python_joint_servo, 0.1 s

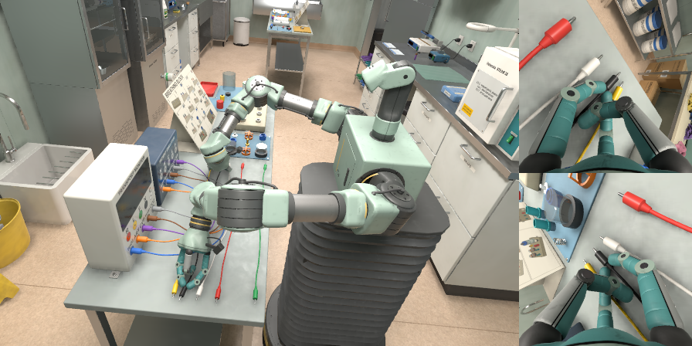R joints 103 19 -130 91 -134 118 119, 523 -286 867, -1 -70 -72, 1 72 -70, 22, tips 0 28 102, 13 6 146, -13 6 146. L joints 104 21 -130 97 -139 114 117, 531 288 864, 12 68 -72, 13 71 69, 15, tips 0 -28 103, 10 -2 146, -7 -2 145. Torso joints 308. Base. Camera 357 798 1614, 0 -82 -58, -100 -6 7
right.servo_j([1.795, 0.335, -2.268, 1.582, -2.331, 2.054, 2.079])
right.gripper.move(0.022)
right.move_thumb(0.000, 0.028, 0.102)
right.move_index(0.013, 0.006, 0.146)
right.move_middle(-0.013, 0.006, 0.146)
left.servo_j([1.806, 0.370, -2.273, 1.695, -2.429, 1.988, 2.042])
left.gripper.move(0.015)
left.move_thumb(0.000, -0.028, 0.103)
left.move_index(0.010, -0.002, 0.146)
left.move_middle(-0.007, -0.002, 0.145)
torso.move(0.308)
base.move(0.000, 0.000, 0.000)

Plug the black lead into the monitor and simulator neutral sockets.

right.servo_j([1.791, 0.335, -2.267, 1.581, -2.331, 2.051, 2.080])
right.gripper.move(0.027)
right.move_thumb(0.000, 0.029, 0.102)
right.move_index(0.014, 0.010, 0.148)
right.move_middle(-0.017, 0.010, 0.147)
left.gripper.move(0.000)
left.move_thumb(0.000, -0.029, 0.103)
left.move_index(-0.004, -0.002, 0.140)
left.move_middle(0.006, -0.002, 0.138)
